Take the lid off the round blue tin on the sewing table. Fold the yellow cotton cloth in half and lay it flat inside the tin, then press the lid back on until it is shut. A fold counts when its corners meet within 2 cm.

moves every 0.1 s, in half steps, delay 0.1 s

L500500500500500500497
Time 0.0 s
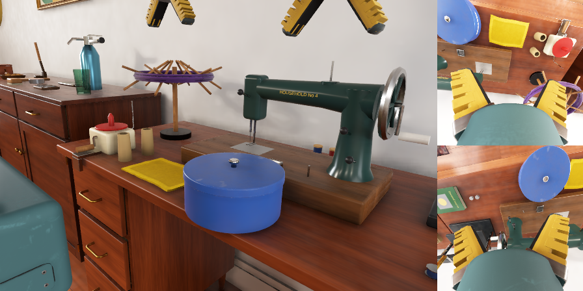C516 R542491371500600500426500567087e493414309 L471483446500600500426500567087e402416400

R494506503 L500506497
R487514507500500500490 L502518493500500500486
R474530514 L503538486
R459550523500500500481 L506560477500500500472
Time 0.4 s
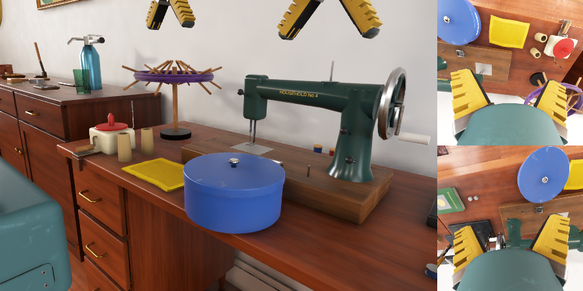C516 R540493373500600500426500567084e492414309 L471485445500600500426500567087e402416400

R446566530 L508580470500502500500
R437576536500500500490 L508594465500502500484
R437576536 L506594466
R432578536500500500489 L506598463500500500483
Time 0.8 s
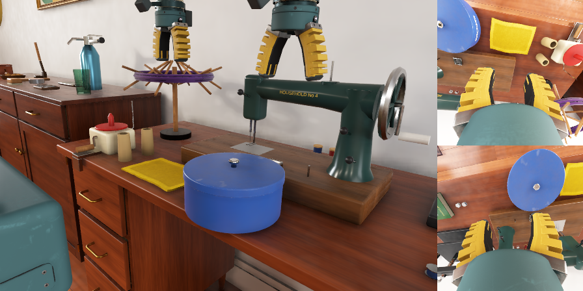C516 R528508379500600500426500567061e492416315 L473503438500600500426500568048e405418401

R434576536 L508596465
R436576534500500500493 L509596463500502500486
R443576530 L508590465
R456574523 L508582468500502500494
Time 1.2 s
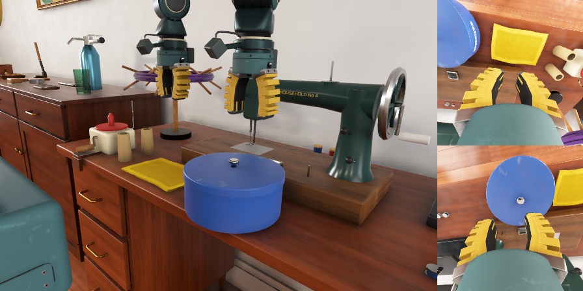C516 R514525387500600499426501567047e491419326 L474524430499600500427500568024e413422403

R473562515 L506566475
R487544507 L503544483
R496524501 L500520492
L500506497
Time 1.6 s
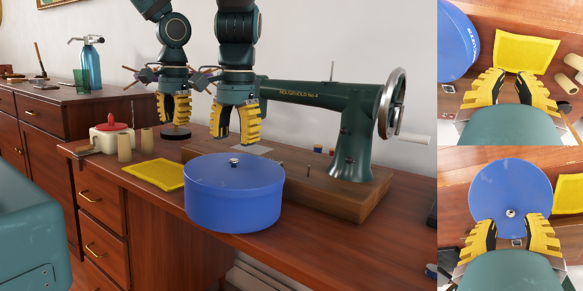C516 R509537389500600499426500567047e491425335 L475537425499600500427500569020e420427403

hold
hold
R501512501
R503524500
R503532500
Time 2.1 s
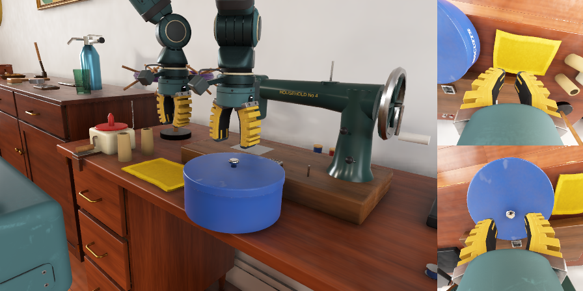C516 R509538390500600500426500567047e492426336 L475537425499600500427500568020e421428404

R503536500
R500536500
R500532500
R500526500
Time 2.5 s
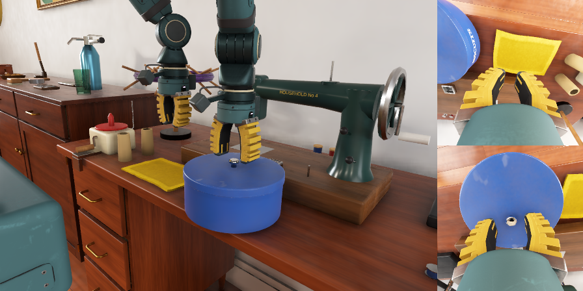C516 R509545390500600500426500567047e493430340 L475537425500600500427500568020e421428404

R501522499
hold
hold
R500506500500500500497
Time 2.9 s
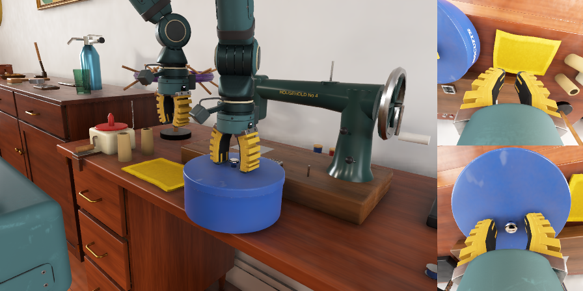C516 R509549390500600500426500567047e494432342 L475537425500600500427500568020e421428404

hold
hold
hold
hold
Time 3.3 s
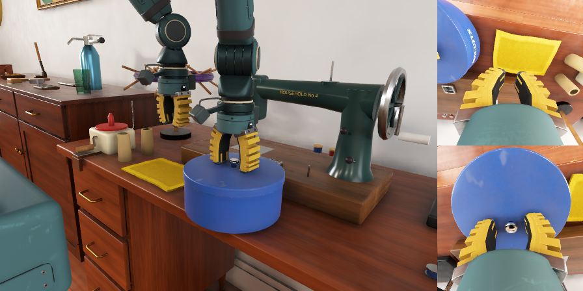C516 R509549390500600500426500567047e494432342 L475537425500600500427500568020e421428404

hold
R501502499500500500490
R501500499500500500490
R501500499500500500460
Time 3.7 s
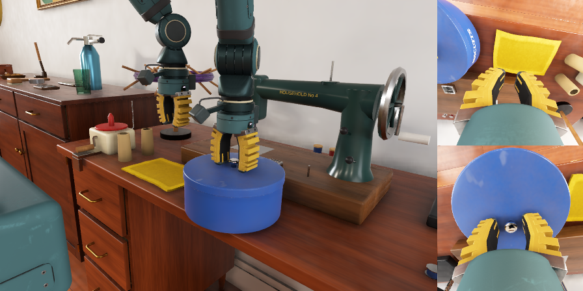C516 R509549390500600500426500567040e494432342 L475537425500600500427500568020e421428404

hold
hold
hold
hold
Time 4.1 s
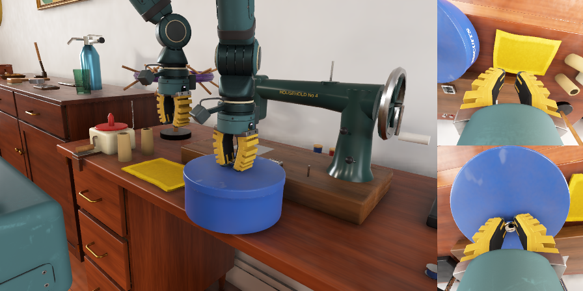C516 R509549389500600500426500567014e494432342 L476537425499600500427500568020e420428404

hold
R500492500
R500484500
R500480500
R500476500 L500502500
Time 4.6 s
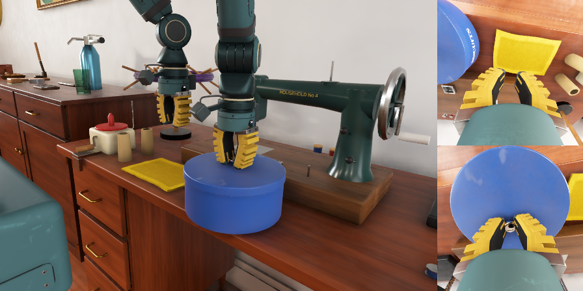C516 R509548389500600500426500567014e494431341 L475537425499600500427500568020e420428404

R501466499 L503510497
R509458492 L507520493
R533470468 L513536485
R559488446 L519550479
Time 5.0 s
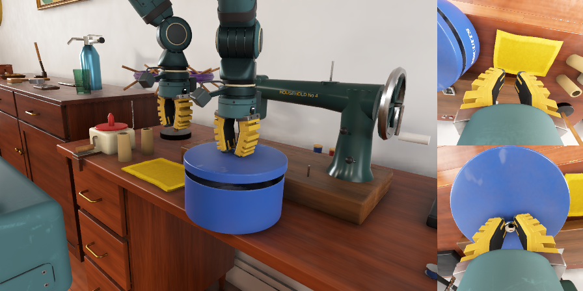C516 R510541389500600500426500567014e493427337 L476539425500600500427500568020e422429404

R573498432 L524562476
R575500428 L526568475
R576500426 L523570478
R575498431 L517564483
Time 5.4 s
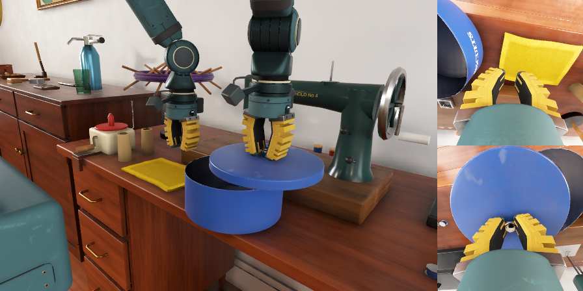C516 R524539375500600500426500567014e499426327 L481552420499600500427500568020e431437403

R575500431 L511560489
R573500429 L506556492
R569500433 L504544496500498497500
R559498446 L501532499
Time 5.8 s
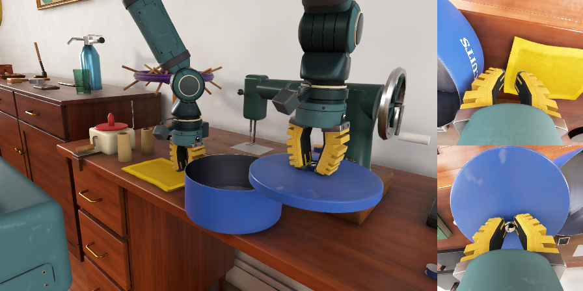C516 R541539360500600500426500567014e506427316 L484565417499600500427499568020e439446403

R542498460 L500524500500500500500
R524498476 L500518500
R511500489
L500504500
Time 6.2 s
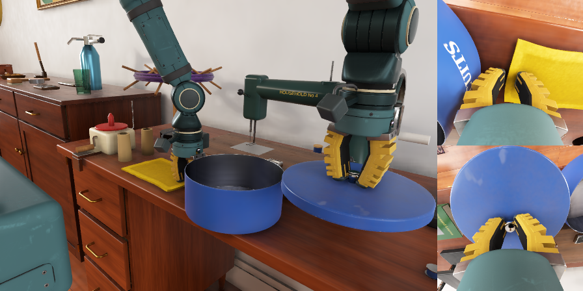C516 R550539351500600500426500567014e509428311 L484571417500600500427500568020e442450404

hold
hold
L499504501500500500480
L497506503
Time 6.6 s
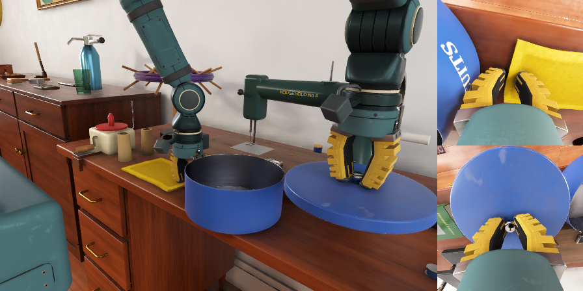C516 R551539350500600500426500567014e509428311 L484571417500600500427500568020e442450404

L496506504
L496506504499500499500
L496506504
L496506501
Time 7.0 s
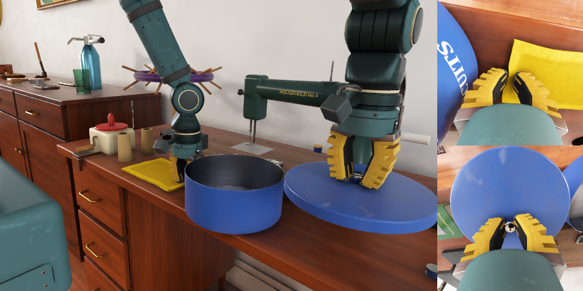C516 R551539350500600500426500567014e509428311 L483571418500600500427499568006e442450404

hold
hold
hold
hold
L496498501
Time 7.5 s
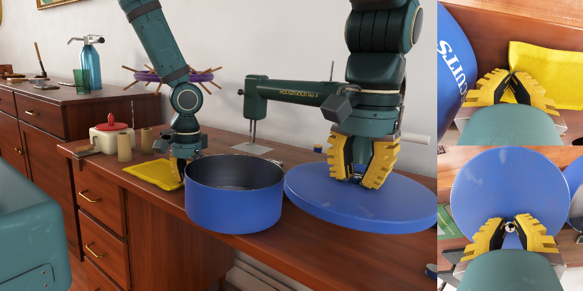C516 R551539350500600500426500567014e509428311 L483571418500600500427500568001e441450405

L496490501
L499482501
R500498500 L501472499
L503460497
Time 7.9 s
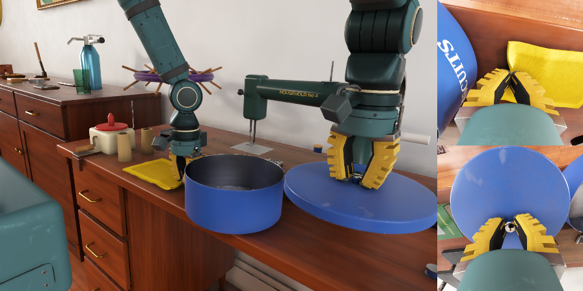C516 R551539350500600500426500567014e509428311 L483569418500600500427500568001e440449404

L501452499
L493448507
L486450514
L484464512
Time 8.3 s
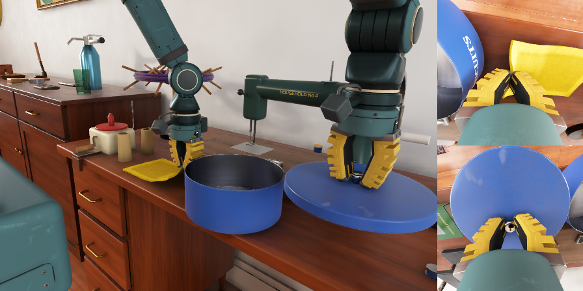C516 R551539350500600500426500567014e509428311 L483559418500600500427500568001e436442403

L490478510
L494490506
hold
L499500501
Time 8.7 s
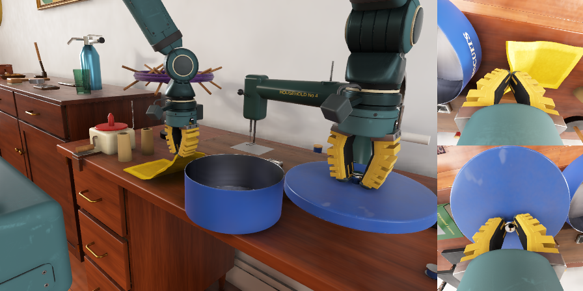C516 R551539350500600500426500567014e509428311 L480554420500600500427500568001e432438404

hold
hold
L491500508
L481502518
L464504532
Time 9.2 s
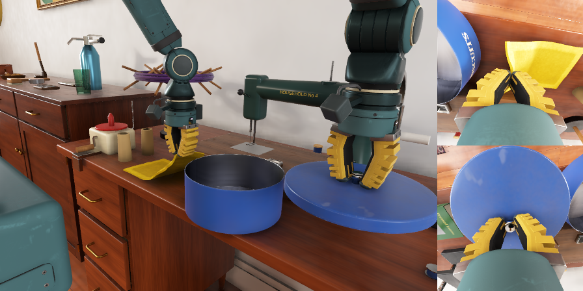C516 R551539350500600500426500567014e509428311 L479554421500600500427500568001e431438404

L451504544
L443508553
L443514553
L447522549
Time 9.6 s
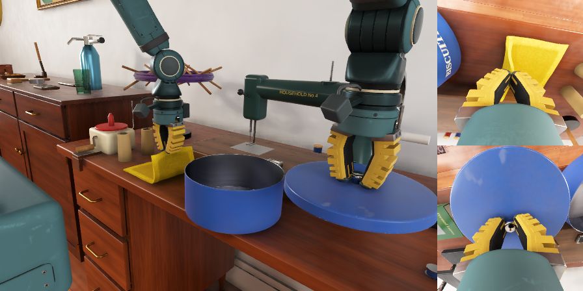C516 R551539350500600500426500567014e509428310 L470555430500600500427500568001e425437410

L453528543
L460534539
L466536533
L474532522
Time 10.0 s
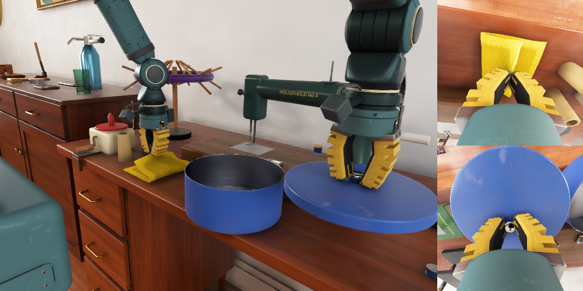C516 R551539350500600500426500567014e509428311 L460561439500600500427500568001e420441417

L483524514
L493512507
hold
hold
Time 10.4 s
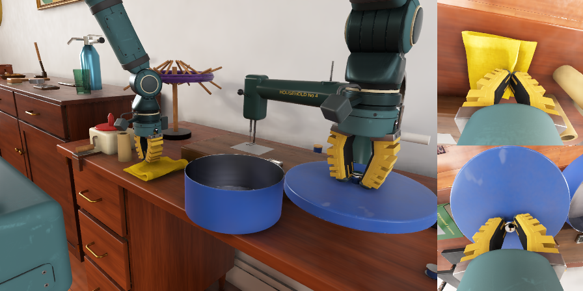C516 R551539350500600500426500567014e509428311 L455566443500600500427500568001e419445420

hold
L493502507
L484504512500502500500
L477506517
L474508519500504500500
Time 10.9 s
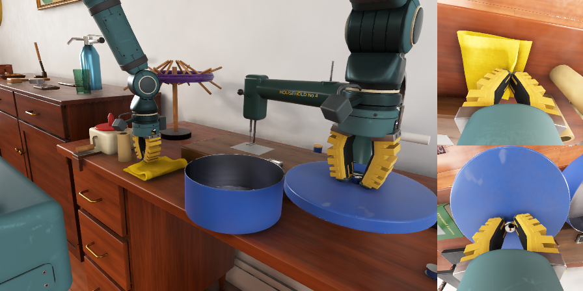C516 R551539350500600500426500567014e509428311 L453567445500600500427500569001e418445421

L476506518
L481506515500502500522
hold
hold
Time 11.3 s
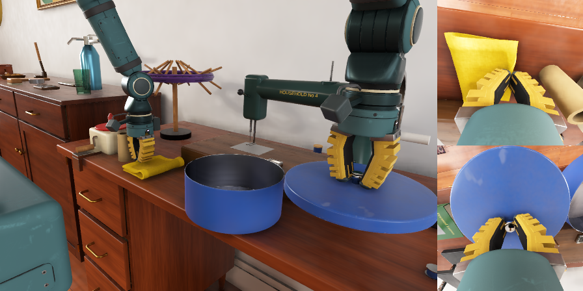C516 R551539350500600500426500567014e509428310 L449568448500600500428500570001e415446423

L500500500
hold
hold
L500498500
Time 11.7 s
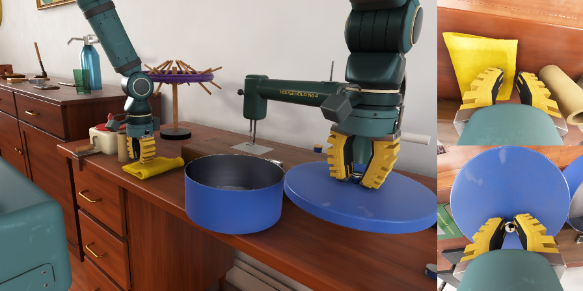C516 R551539350500600500426500567014e509428311 L449568448500600500429500570024e415446423

L500488500
L503476497
L509466492e487476490
L517460483500500500505
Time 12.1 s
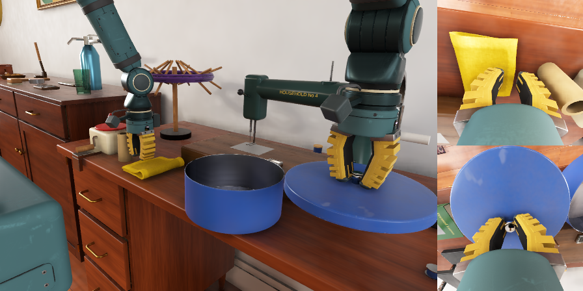C516 R551539350500600500426500567014e509428311 L449565448500600500429500570024e414444422

L534466469
L552476456500502500510
L557484453
L553488454500500500503
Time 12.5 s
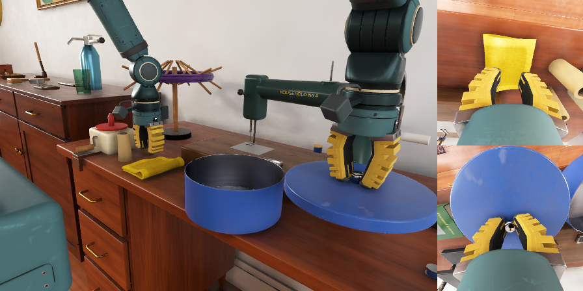C516 R551539350500600500426500567014e509428310 L458558441500600500429500571036e416439418

L540492464
L526494478
L513498490
hold
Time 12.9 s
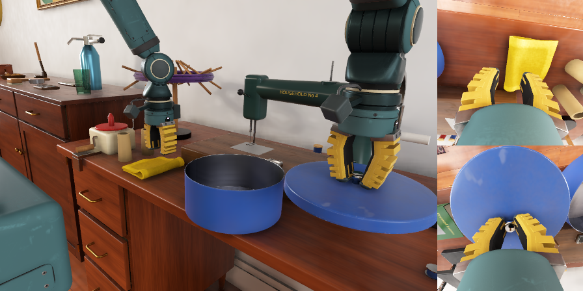C516 R551539350500600500426500567014e509428310 L465556434500600500429500570038e422438413

L500500500
hold
L500502500
L500510500
L503522500500502500500
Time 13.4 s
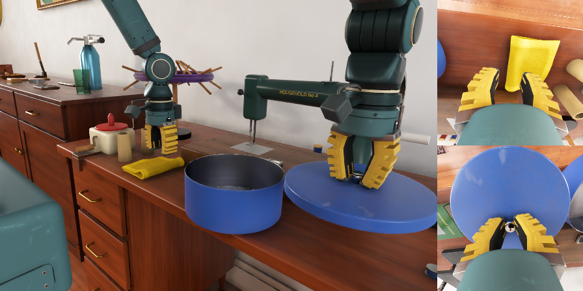C516 R551539350500600500426500567014e509428310 L466557434500600500429500570038e422438413

L507534499500504500500
L507542499500504500500
L504542499
L501538499
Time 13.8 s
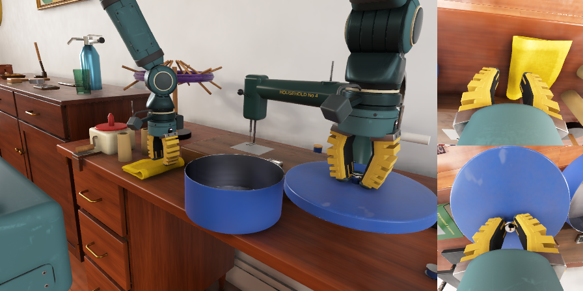C516 R551539350500600500426500567014e509428310 L467564434500600500431500572038e425443414

L500532500
L499526501500500500486
L496514504
L493504507500500500474
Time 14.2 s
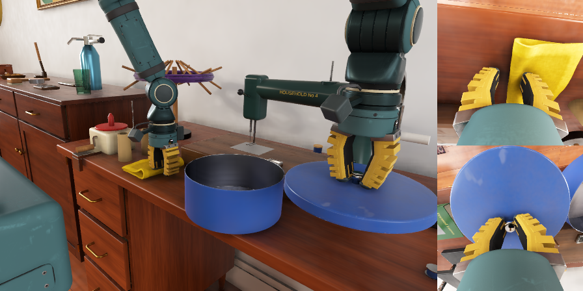C516 R551539350500600500426500567014e509428310 L467570434500600500431500572038e428448416

L491504508
L490504510500500500463
L490506507
L490506507
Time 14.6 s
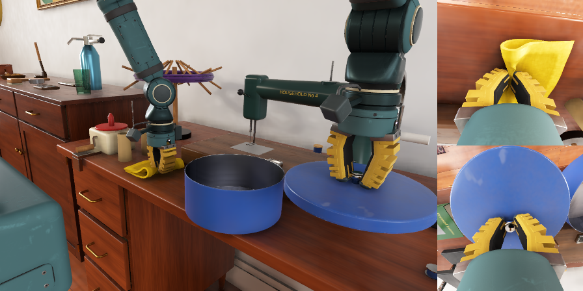C516 R551539350500600500426500567014e509428310 L465570435500600500431500572003e428448416

hold
hold
hold
hold
L496496501
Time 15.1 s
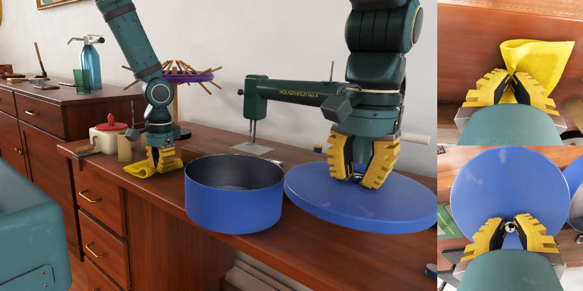C516 R551539350500600500426500567014e509428310 L464570436500600500431500572002e427448417

L496486501
L500470500
L503452497
L503434497
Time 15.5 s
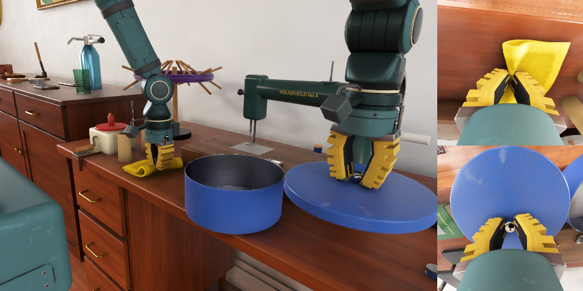C516 R551539350500600500426500567014e509428310 L464567436500600500431500572002e425446416

L504422496
L507418493
L513420485
L524422476
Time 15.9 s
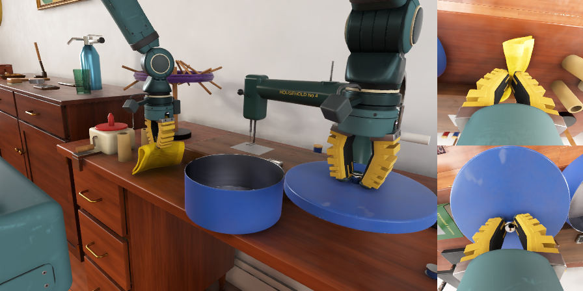C516 R551539350500600500426500567014e509428310 L465551435500600500431500572002e419435412

L534420467
L542422457
L549426450
L555438444
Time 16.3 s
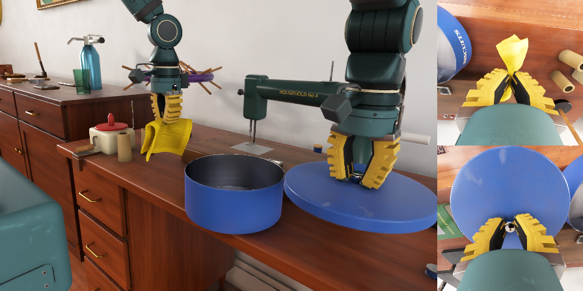C516 R551539350500600500426500567014e509428310 L472534428500600500431500572002e416426405

L559454437e516488471
L563472433
L568486429
L572496422
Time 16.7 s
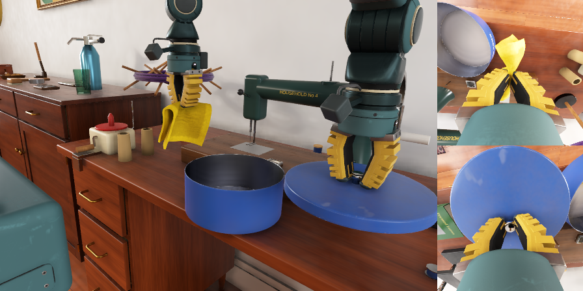C516 R551539350500600500426500567014e509428310 L484524415500600500431500572002e420423398

L568502426
L558514439
L539528457
L523546475
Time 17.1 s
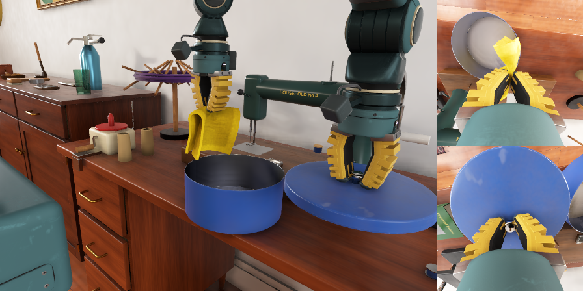C516 R551539350500600500426500567014e509428310 L498524400500600500431500572002e431426390

L510556490
L501550499
L499534501
L499518501
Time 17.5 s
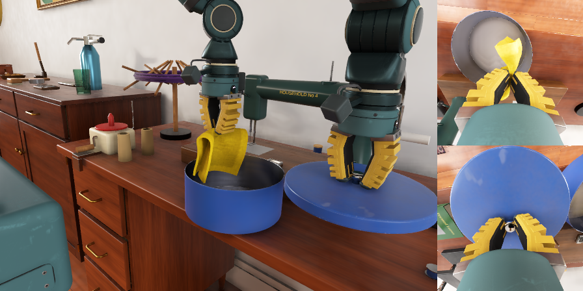C516 R551539350500600500426500567014e509428310 L502535396500600500431500572002e437432389

hold
hold
hold
hold
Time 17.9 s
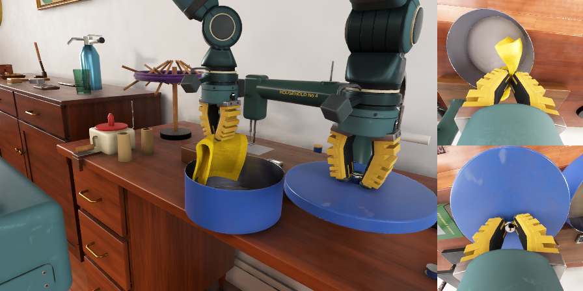C516 R551539350500600500426500567014e509428310 L502537397500600500431500572002e438433390

hold
hold
hold
hold
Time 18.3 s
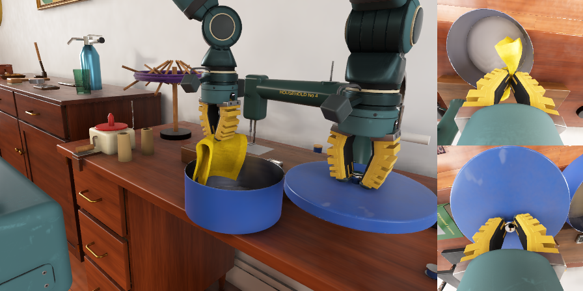C516 R551539350500600500426500567014e509428310 L501537397500600500431500572002e438433390

hold
L499510501500498500500
L497526506500496500500
L496546510500492500500
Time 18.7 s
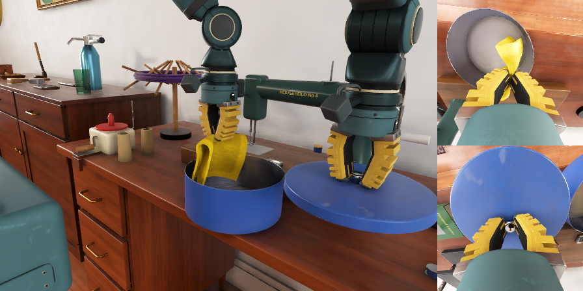C516 R551539350500600500426500567014e509428310 L501538397500600500430500572002e438433390

L497558508500490500500
L511550492500492500500
L530534474
L540530461500496500500
